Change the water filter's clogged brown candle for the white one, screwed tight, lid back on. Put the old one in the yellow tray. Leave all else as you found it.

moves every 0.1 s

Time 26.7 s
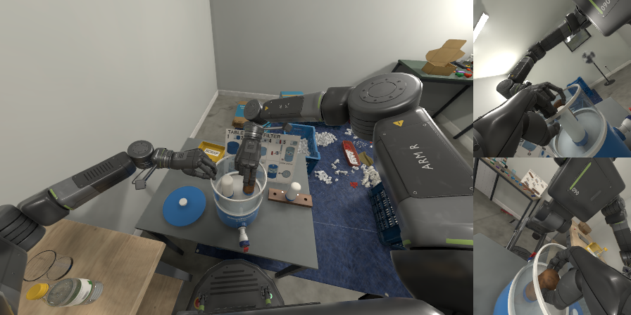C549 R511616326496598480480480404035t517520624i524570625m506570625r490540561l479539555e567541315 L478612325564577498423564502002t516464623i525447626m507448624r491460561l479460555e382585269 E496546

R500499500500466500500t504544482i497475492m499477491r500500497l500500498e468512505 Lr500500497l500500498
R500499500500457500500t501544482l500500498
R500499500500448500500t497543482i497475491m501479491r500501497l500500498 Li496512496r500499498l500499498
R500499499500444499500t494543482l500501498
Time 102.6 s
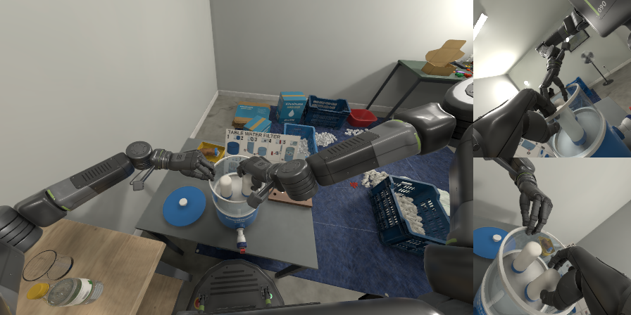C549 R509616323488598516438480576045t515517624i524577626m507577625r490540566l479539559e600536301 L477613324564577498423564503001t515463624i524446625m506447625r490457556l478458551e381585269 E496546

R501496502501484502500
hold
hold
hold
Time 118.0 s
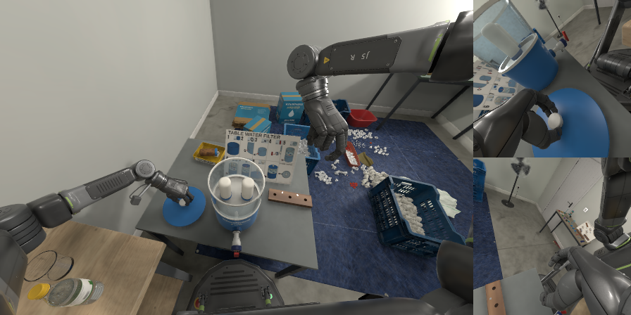C549 R558580327505599491547490412052t514513625i524580625m506580625r490540566l479539559e589513298 L440664326500600500401500510026t515474624i524433625m507432625r490460559l479460554e383585270 E496546

L501494499
L501489499r500499498l500499498
L500479500500499500500e494488500
L500471500500498500500e491484498
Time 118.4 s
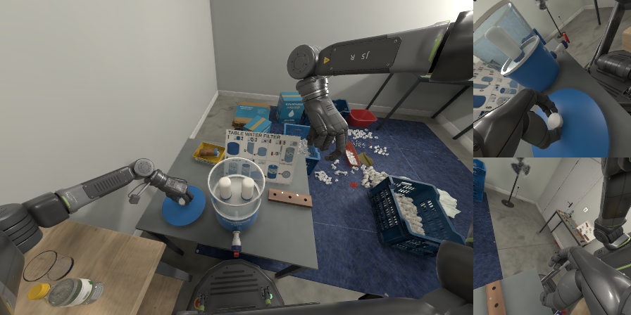C549 R558580327505599491547490412052t514513625i524580625m506580625r490540566l479539559e589513297 L440661326500600500400500510026t515474624i524433626m507432625r490458557l478458552e382584270 E496546

L500458500500496500500m499506498r499499499l500500499e488479496
L501450499500495500500e487478493
L501443499500495500500e487476493
L500442499500495500500e488476493
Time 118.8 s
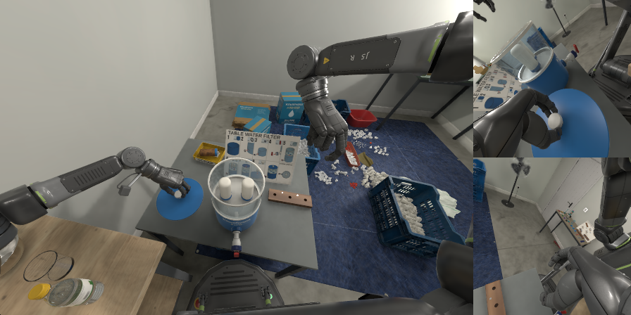C549 R558580327505599491547490412052t514513625i524580625m506580625r490540566l479539559e589513298 L440643326500600500400500504026t515474624i524433626m506433625r490458556l478458551e377575267 E496546

L500442499500494500500e489477493
L500442499500494500500e491478494
L501442499499494500500e492479494
L501442499499494500500e495478498
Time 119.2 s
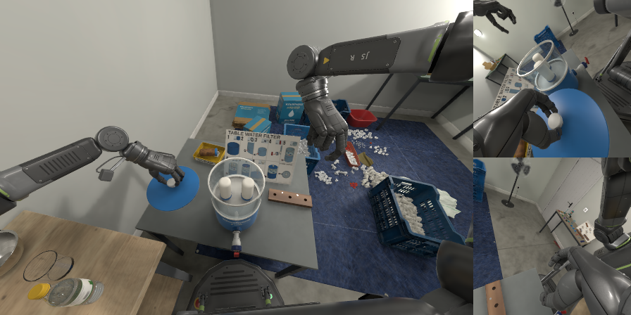C549 R558580327505599491547490412052t514513625i524580625m506580625r490540566l479539559e589513298 L440620326500600501400500496026t515474624i524433626m506433625r490458556l478458551e373566265 E496546

L501443499500494500500
L503444499500494500500
L513448498500492500500
L526455497500489500500
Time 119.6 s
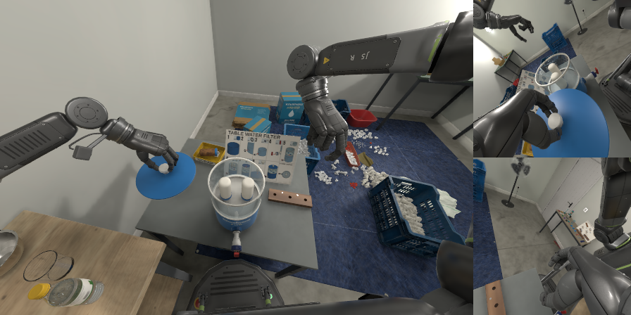C549 R558580327505599491547490412052t514513625i524580625m506580625r490540566l479539559e589513298 L442599326500600500401500487026t515474624i524433626m506433625r490458556l478458551e372559264 E496546

L542471496500486500500t500489497i499507498r500499500
L551486495500485500500
L557495494500484499500e516492525
L557498494500484499500e521491529
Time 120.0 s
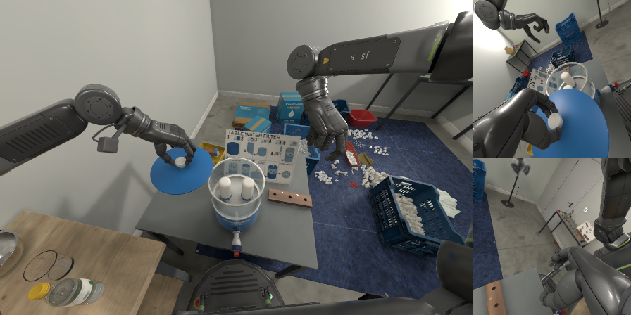C549 R558580327505599491547490412052t514513625i524580625m506580625r490540566l479539559e589513298 L457592325500600500405500470026t515474624i524433625m506433625r490457556l478458551e376555272 E496546

L558498493500484499500e525491532
L557499493500484500500e530492535
L557498493500484500500e536491537
L555499494500484500500e539491536
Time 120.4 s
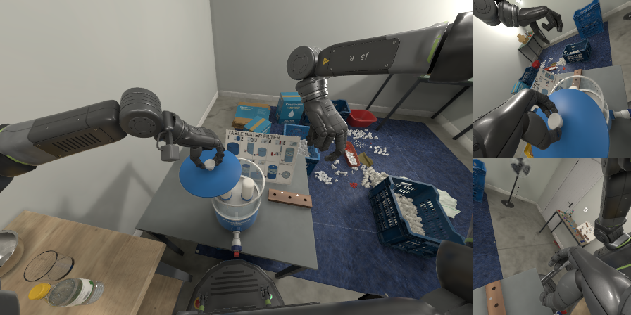C549 R558580327505599491547490412052t514513625i524580625m506580625r490540566l479539559e589513298 L479592323500600500413500450026t514474624i524433625m506433625r490457556l478458551e387552286 E496546

L550500495500485499500
L541503495500488499500
L525506496500492499500
L510508498
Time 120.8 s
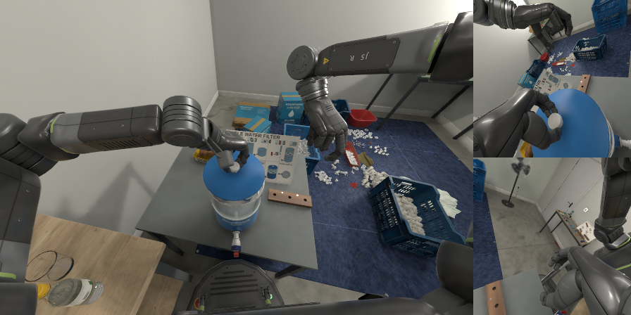C549 R558580327505599491547490412052t514513625i524580625m506580625r490540566l479539559e589513298 L497593321500600500423500436026t514474624i524433625m506433625r490457556l478458551e401550296 E496546

L501506499
L499502499
hold
hold
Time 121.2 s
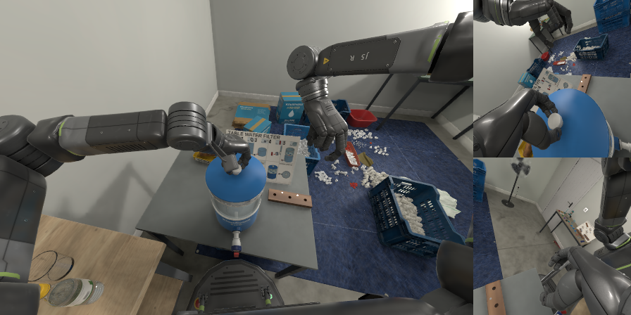C549 R558580327505599491547490412052t514513625i524580625m506580625r490540566l479539559e589513298 L499595321500600500425500434026t514474624i524433625m506433625r490457556l478458551e402552297 E496546

hold
hold
L499499499
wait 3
L500504499
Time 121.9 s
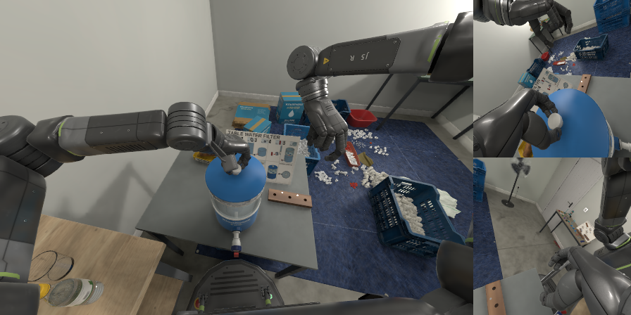C549 R558580327505599491547490412052t514513625i524580625m506580625r490540566l479539559e589513298 L499595321500600500425500434026t514474624i524433625m506433625r490457556l478458551e401552297 E496546

L500509499
L500512499
L500510499
L500509499
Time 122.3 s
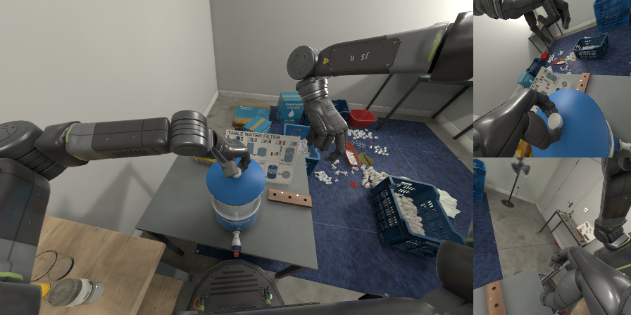C549 R558580327505599491547490412052t514513625i524580625m506580625r490540566l479539559e589513298 L499599321500600500425500434026t514474624i524433625m506433625r490457556l478458551e401554297 E496546

L500508499
L500506499
L500505499
hold
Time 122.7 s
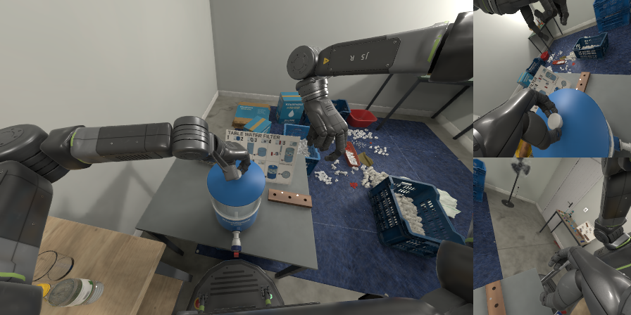C549 R558580327505599491547490412052t514513625i524580625m506580625r490540566l479539559e589513298 L499602321500600500425500434026t514474624i524434625m506433625r490457556l478458551e402556297 E496546

hold
L499501499t501492499i500504499m500503499
Lt500497500i500501500m500501500
L499501499500501500500t500501500i500499500m500499500
Lt500501500i500499500m500499500
Lt500502500i500498500m500498500
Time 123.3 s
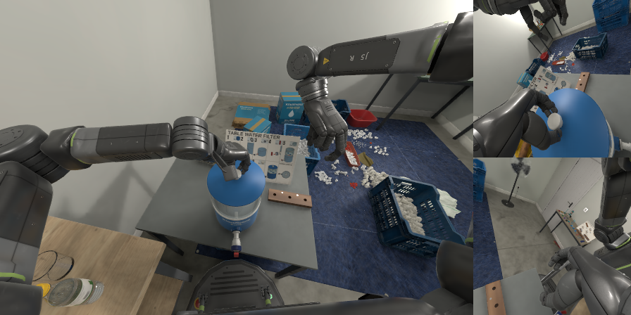C549 R558580327505599491547490412052t514513625i524580625m506580625r490540566l479539559e589513298 L499603321501600500424500435029t514476624i524432625m506432625r490457556l478458551e401556296 E496546

L499499498t500502500i500497500m500497500
L499493498t500506500i500493500m500494500r500501501l500501501
L499484499t500511500i500488500m500489500r500500503l500500503
L498472499t501515500i500485500m500485500r500502506l500501504
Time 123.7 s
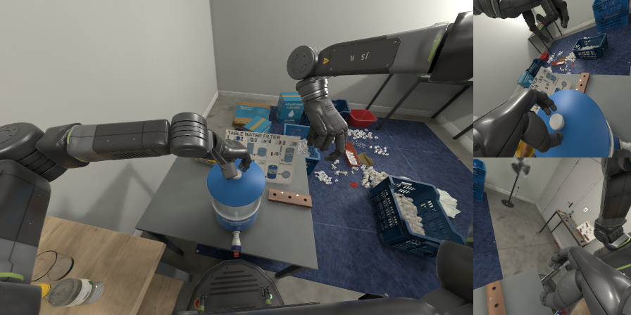C549 R558580327505599491547490412052t514513625i524580625m506580625r490540566l479539559e589513298 L499599321501600500424500435046t514484624i524423625m506423625r490457558l478459553e401555296 E496546

L493464498t501514500i500486500m501485500r500501503l501503504e495477497
L478464497r500503504l501502504
L462470496r500501505l501501504
L449479496
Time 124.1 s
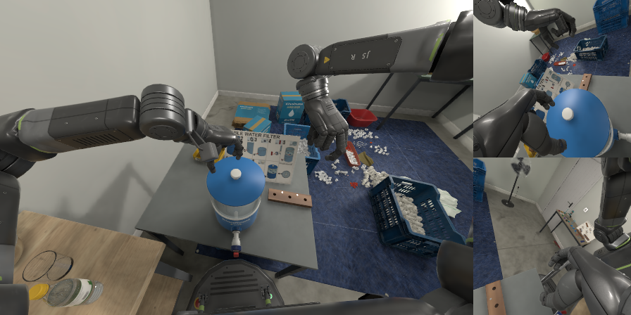C549 R558580327504599491547490412052t514513625i524580625m506580625r490540566l479539559e589513297 L489586320501600500424501435069t515495624i524411625m507411625r490460564l478461558e394548292 E496546

L442485495r500500502
L439489495r500500501
L440489495e460501452
L441490495e466498451
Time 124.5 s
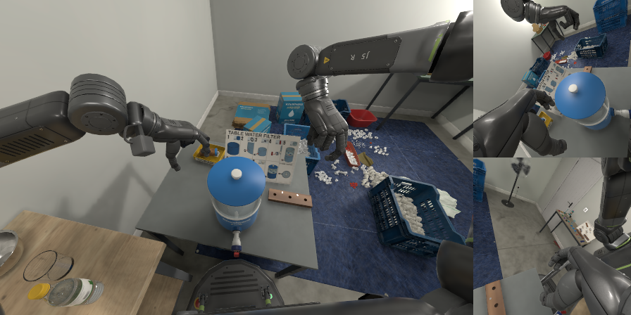C549 R558580327505599491547490412052t514513625i524580625m506580625r490540566l479539559e589513298 L466582319501600500424501435069t515496624i524411625m507411625r490460566l479461559e378549275 E496546

L442489495500499501500
L445490495
L450490496
L462493497
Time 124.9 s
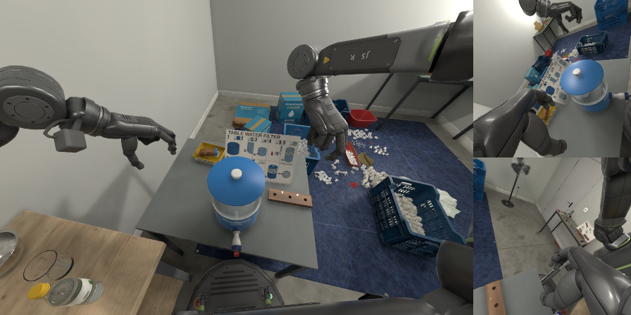C549 R558580327505599491547490412052t514513625i524580625m506580625r490540566l479539559e589513298 L444578317500600500425501434069t515496624i524411625m507411625r490460566l479461559e368549256 E496546

L476495498
L489497498
hold
hold
hold
